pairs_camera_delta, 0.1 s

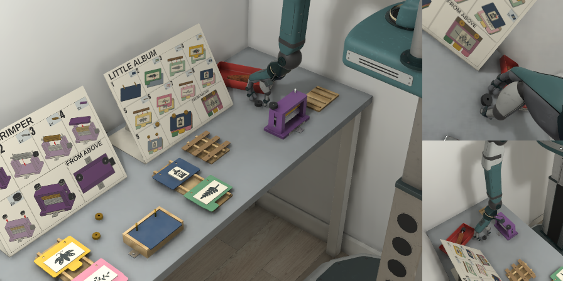R 163 -140 2255, 1 80 60, -67 -44 60, 40, tips 15 19 124, 23 74 125, 6 74 125. Base. Camera 1280, -1 -80 -61

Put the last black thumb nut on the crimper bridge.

position x=+0 y=+8 z=+5 rotation rx=+0.0 ry=-0.1 rz=+0.1 grip=+1 thumb thumb_x=+0 thumb_y=-1 thumb_z=+0 | base forward=+0 left=+0 turn_left=+0.0
